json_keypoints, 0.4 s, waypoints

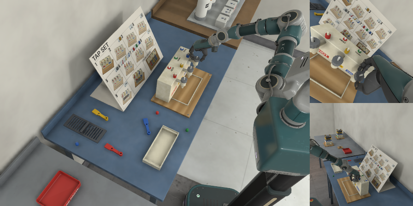R 288 -632 981, 0 1 -100, 96 -29 0, 32, tips 16 21 124, 24 68 125, 6 68 126, -10 42 56, -22 42 51. Base. Camera 468 510 2042, 1 -60 -80, -99 -11 7
{"arm": {"points": [287.6, -633.0, 1101.4, 262.6, -624.7, 981.5, 312.4, -640.0, 981.4], "thumb": [15.6, 20.7, 123.8], "index": [24.4, 68.0, 125.3], "middle": [6.2, 67.6, 126.3], "ring": [-9.8, 42.4, 56.0], "little": [-22.1, 42.2, 51.1]}, "base": [0.0, 0.0, 0.000]}

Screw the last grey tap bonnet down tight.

{"arm": {"points": [287.5, -631.3, 1101.3, 257.7, -636.0, 981.4, 316.2, -624.8, 981.2], "thumb": [15.5, 20.5, 124.0], "index": [24.1, 73.8, 125.5], "middle": [6.1, 75.4, 124.5], "ring": [-9.6, 39.9, 64.1], "little": [-20.8, 39.7, 56.5]}}
